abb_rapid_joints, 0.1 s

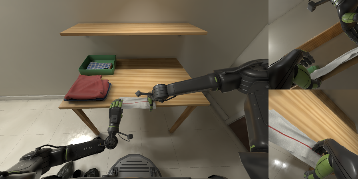R joints 101 32 -122 115 -124 62 -83, 453 -108 22, -15 0 -99, 99 -2 -15, 68, tips 15 5 125, 21 88 125, 4 89 125, -13 88 121, -28 91 109. L joints 21 36 -78 108 -82 -71 112, 452 86 16, 92 -13 -38, -38 -1 -92, 52, tips 15 -13 124, 21 -80 125, 4 -81 125, -13 -81 122, -28 -83 110. Torso joints 323. Base. Head 0 46. Camera 102 0 533, 70 0 -72, 0 -100 0
T_ROB_R: MoveAbsJ [101.3,32.4,-121.7,114.9,-124.1,62.4,-83.2], vmax, fine, tool0;
T_ROB_R: g_MoveTo 68.4;
T_ROB_R: Set_thumb [15.0,4.9,124.7];
T_ROB_R: Set_index [20.9,88.0,125.5];
T_ROB_R: Set_middle [4.4,88.6,125.0];
T_ROB_R: Set_ring [-12.8,88.2,121.4];
T_ROB_R: Set_little [-28.0,90.7,108.7];
T_ROB_L: MoveAbsJ [21.0,36.1,-77.7,107.5,-81.9,-71.3,112.3], vmax, fine, tool0;
T_ROB_L: g_MoveTo 52.0;
T_ROB_L: Set_thumb [15.1,-13.2,124.3];
T_ROB_L: Set_index [20.7,-79.8,125.0];
T_ROB_L: Set_middle [4.0,-80.7,125.1];
T_ROB_L: Set_ring [-12.8,-80.8,121.9];
T_ROB_L: Set_little [-27.6,-82.8,109.6];
Set_torso [323.3];
Set_base [0.0,0.0,0.0];
Set_head [-0.1,45.8];

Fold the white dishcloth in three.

T_ROB_R: MoveAbsJ [101.2,32.3,-121.8,114.6,-123.8,62.2,-83.5], vmax, fine, tool0;
T_ROB_R: g_MoveTo 68.7;
T_ROB_R: Set_thumb [15.1,5.0,124.7];
T_ROB_R: Set_index [20.9,88.0,125.6];
T_ROB_R: Set_middle [4.9,90.0,125.5];
T_ROB_R: Set_ring [-12.7,88.2,121.4];
T_ROB_R: Set_little [-27.9,90.9,109.1];
T_ROB_L: MoveAbsJ [21.0,36.3,-77.6,108.1,-81.7,-71.3,111.8], vmax, fine, tool0;
T_ROB_L: g_MoveTo 51.6;
T_ROB_L: Set_thumb [15.2,-13.3,124.3];
T_ROB_L: Set_middle [3.9,-80.3,125.8];
T_ROB_L: Set_ring [-12.7,-80.8,121.9];
T_ROB_L: Set_little [-27.5,-82.8,109.6];
